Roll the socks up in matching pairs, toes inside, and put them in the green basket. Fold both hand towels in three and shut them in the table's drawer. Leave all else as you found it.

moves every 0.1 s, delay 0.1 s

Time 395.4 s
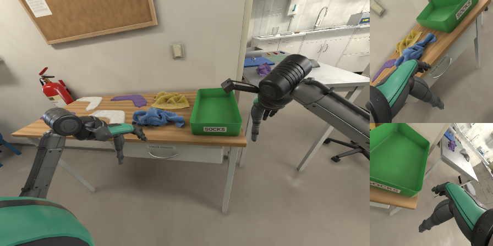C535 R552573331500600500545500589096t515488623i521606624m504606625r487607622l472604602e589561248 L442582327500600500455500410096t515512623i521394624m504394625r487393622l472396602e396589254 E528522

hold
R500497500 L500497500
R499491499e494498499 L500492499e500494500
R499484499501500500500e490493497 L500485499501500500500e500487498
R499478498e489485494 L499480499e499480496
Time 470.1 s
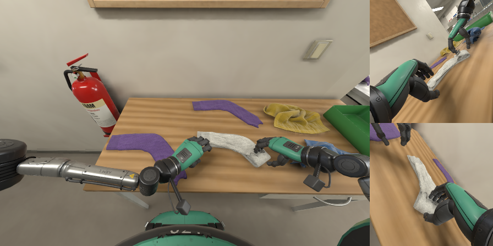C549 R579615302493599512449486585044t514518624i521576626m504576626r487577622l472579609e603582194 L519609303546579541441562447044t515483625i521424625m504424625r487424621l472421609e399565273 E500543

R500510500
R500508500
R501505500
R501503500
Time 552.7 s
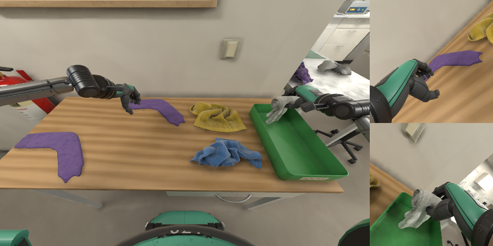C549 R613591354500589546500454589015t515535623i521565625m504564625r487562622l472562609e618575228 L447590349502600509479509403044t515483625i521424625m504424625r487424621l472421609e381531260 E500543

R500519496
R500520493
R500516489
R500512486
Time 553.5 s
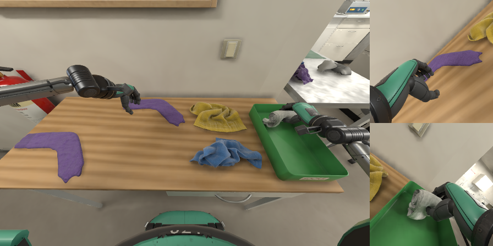C549 R613604345500587550500450587015t515535623i521565625m504564625r487562622l472562609e613580217 L447590349502600509479509403044t515483625i521424625m504424625r487424621l472421609e381531260 E500543

R500510482498500500500
R500510483497500500500
R500511484496500500500
R500510486497500500500
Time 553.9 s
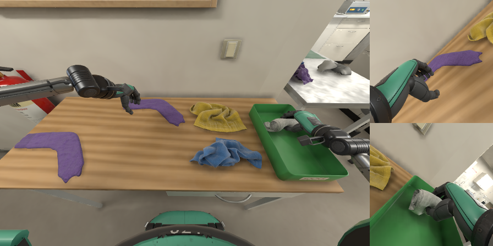C549 R613608337500588547500453588015t515535623i521565625m504564625r487562622l472562609e612580209 L447590349502600509479509403044t515483625i521424625m504424625r487424621l472421609e381531260 E500543

R500508490498500500500
R500506493498500500500
R500503496
hold
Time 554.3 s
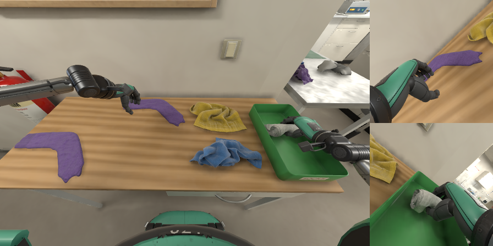C549 R613612332500590544500456590015t515535623i521565625m504564625r487562622l472562609e611579206 L447590349502600509479509403044t515483625i521424625m504424625r487424621l472421609e381531260 E500543

hold
hold
hold
hold
R500500501
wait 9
R500499500497500500500
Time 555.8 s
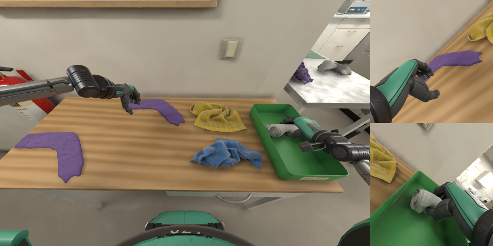C549 R613612333500590544500456590015t515535623i521565625m504564625r487562622l472562609e611579206 L447590349502600509479509403044t515483625i521424625m504424625r487424621l472421609e381531260 E500543

R500498501493500500500
R500498503490500500500
R500498503488500500500
R500498503487500500500
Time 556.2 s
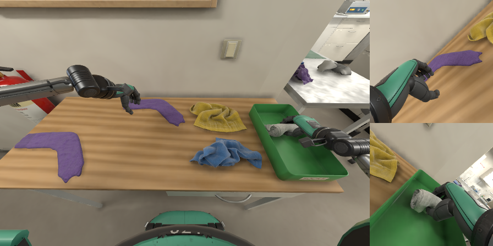C549 R613612333500593536500464593015t515535623i521565625m504564625r487562622l472562609e614577209 L447590349502600509479509403044t515483625i521424625m504424625r487424621l472421609e381531260 E500543

R500498504486500500500
R500498504486501501500
R500498504487501500500
R500499504487500500500
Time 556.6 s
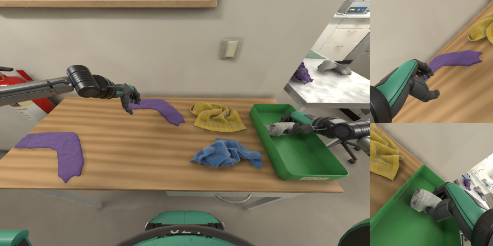C549 R613611334500599516500484599015t515535623i521565625m504564625r487562621l472562609e620571218 L447590349502600509479509403044t515483625i521424625m504424625r487424621l472421609e381531260 E500543

R500499504487500500500
R500499504487500500500
R501499504487500500500
R502500505487501500500
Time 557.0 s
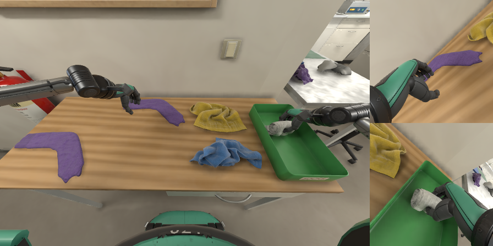C549 R613611335500600496500504600015t515535623i521565625m504564625r487562621l472562609e624563228 L447590349502600509479509403044t515483625i521424625m504424625r487424621l472421609e381531260 E500543

R501501505486501500500
R500501505486500500500
R500501506487500500500
R499501506487500500500
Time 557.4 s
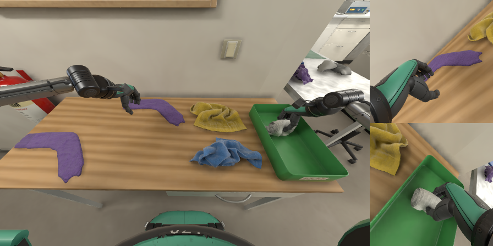C549 R614612336500597476501524597015t515535623i521565625m504564625r487562621l472562609e623563240 L447590349502600509479509403044t515483625i521424625m504424625r487424621l472421609e381531260 E500543

R499502506487500500500
R500502506487500500500
R500503505487500500500
R500505504487500500500
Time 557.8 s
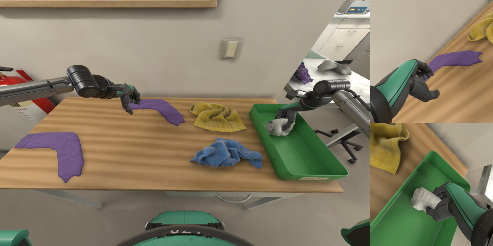C549 R613612338500590457500543590015t515535623i521565625m504564625r487562621l472562609e617566253 L447590349502600509479509403044t515483625i521424625m504424625r487424621l472421609e381531260 E500543

R500506504487500500500
R500506504488500500500
R500506504489500499500
R500505503491500499500
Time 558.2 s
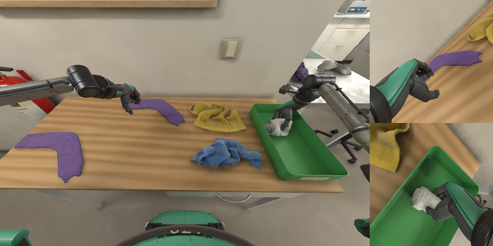C549 R613614339499581441500559581015t516535623i521565625m504564625r487562621l472562609e610566265 L447590349502600509479509403044t515483625i521424625m504424625r487424621l472421609e381531260 E500543

R499504502494500500500
R500502501497500500500
R500500500
hold
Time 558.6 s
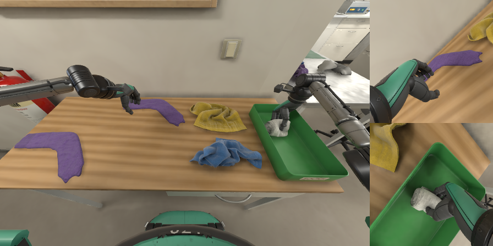C549 R613616340499574433500567574015t516535623i521565625m504563624r487561621l472562609e606565271 L447590349502600509479509403044t515483625i521424625m504424625r487424621l472421609e382531260 E500543

hold
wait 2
Rt502519493i499489497m501495499
R500500500501500500500t504532485i499482494m501491497
Rt504534482i499481493r500498500
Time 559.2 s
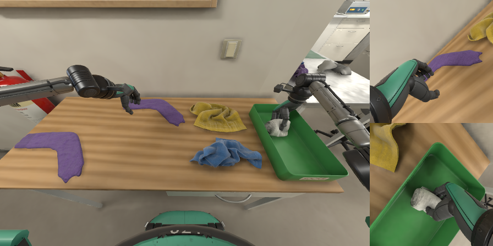C549 R613616340500574433500567574013t516535623i521564625m504563624r487561621l472562609e606565271 L447590349502600509479509403044t515483625i521424625m504424625r487424621l472421609e382531260 E500543

R501500500501500500500t503528487i499484495m500493497l500499500
R501499500501500500500t502523490i499487496m500494498
R500499500501500500500t502517494i499490497m500496499r500499500l500501500
R500499500501500500500t500503499i500496499m500499500r500502500l500504500
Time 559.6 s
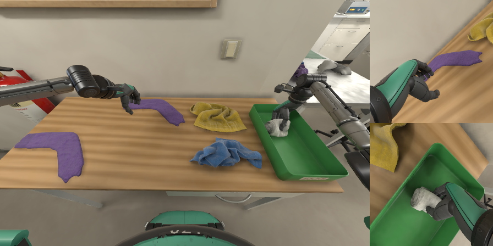C549 R613616340500576435500565576012t516536623i521564625m504562624r487561622l472561609e606565270 L447590349502600509479509403044t515483625i521424625m504424625r487424621l472421609e382531260 E500543

R500499500501500500500t500492501i500502501m500504501r500506500l500507500
R500499500501500500500i500501501m500502501r500504500l500504500
R500499501501500500500t500491500i500505500m500507500r500506500l500506500
R500499501502500500500t499496500i500502500m500503500r500502500l500502500
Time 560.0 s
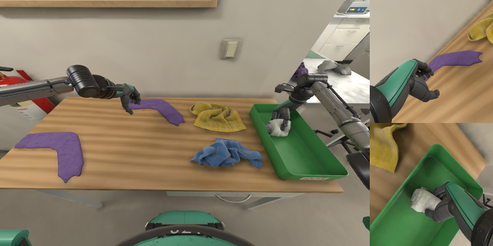C549 R613615340500577436500564577023t515528624i521566626m504565626r487566622l472567609e607565269 L447590349502600509479509403044t515483625i521424625m504424625r487424621l472421609e381531260 E500543

Rt499492500i500506500m500506500r500506500l500506500
R500499500501500500500t500497500i500502500m500502500r500503500l500503500
R500499501501500500500t500495500i500506500m500507500r500506500l500507500
R500499502501500500500t501500500i500502500m500504500r500502500l500503500
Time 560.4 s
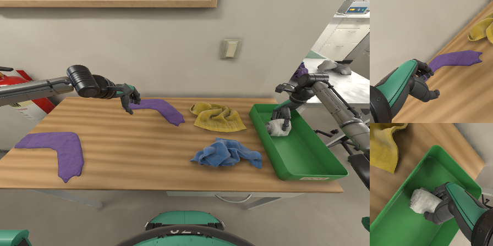C549 R613615340500578437500563578035t515521624i521571626m504570625r487571622l472573609e607565269 L447590349502600509479509403044t515483625i521424625m504424625r487424621l472421609e381531260 E500543

R500498502502500500500t500496500i500506500m500507500r500506500l500506500
R500498502503500500500t500499500i500502500m500503500r500502500l500502500
R501497502504500500500t500494500i500506500m500508500r500506500l500506500
R500496503504500500500t500498500i500502500m500504501r500502500l500502500
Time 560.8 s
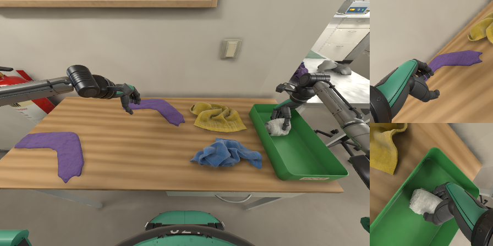C549 R613614341500580440500560580044t515518624i521576626m504577625r487576622l472579609e608566268 L447590349502600509479509403044t515483625i521424625m504424625r487424621l472421609e382531260 E500543

R500495504505500500500t500493500i500506500m500506500r500506500l500506500
R500494505505500500500t500498500i500502500m500501500r500502500l500502500
R500493504505500500500t500493500i500506500m500504500r500506500l501503500
R500492504505500500500t500498500i500502500m500501500r500502500
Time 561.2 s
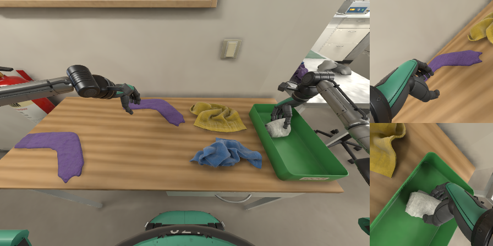C549 R613612344500584446500554584054t515513625i521581626m504582625r487581622l472584609e609566266 L447590349502600509479509403044t515483625i521424625m504424625r487424621l472421609e381531260 E500543

R500490503506500500500t500495500i500505500m500504500r500505500l500505500
R500486501507500500500
R500480500508500500500
R500476499508500500500t500499500i500500499m500501500r500500499l500499500
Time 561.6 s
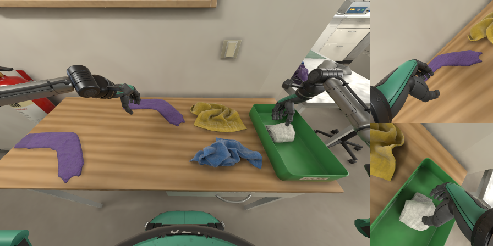C549 R613608345500589454500546589064t515508625i521586626m504586625r487587622l472589609e612565263 L447590349502600509479509403044t515483625i521424625m504424625r487424621l472421609e381531260 E500543

R499475499508499501500m500499500l500500499
R499476498509498501500t500502500i500499500m500498500r500498500l500499500
R498476498510497500500t500504500i500498500m500499500l500499500
R497477496510496500500t501509500i500495501m500498500r500498500l500498500e513492482
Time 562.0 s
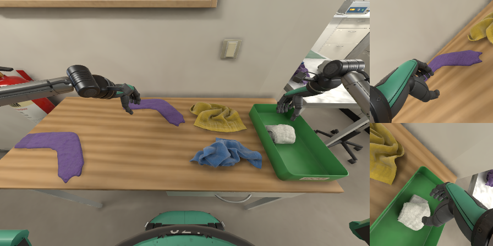C549 R613597345500594467498533594063t515508625i521586625m504585625r487586621l472588609e616564257 L447590349502600509479509403044t515483625i521424625m504424625r487424621l472421609e382531260 E500543

R496479495509496501500t500501500i500499500m500499500
R495482494508496501500t500506500i500496500m500496500r500499500l500499500
R496486495506497501500t500498500i500501500m500499500
R498490497505498501500i500501500
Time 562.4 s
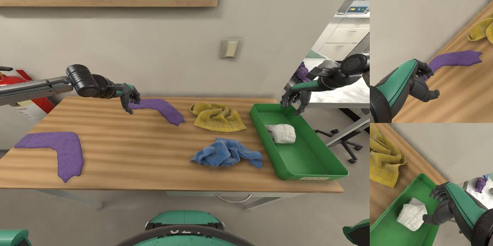C549 R611589343502598480492520598053t515514625i521581625m504583625r487584621l472586609e621560250 L447589349502600509479509403044t515483625i521424625m504424625r487424621l472421609e381531260 E500543

R499495498
hold
hold
hold
hold
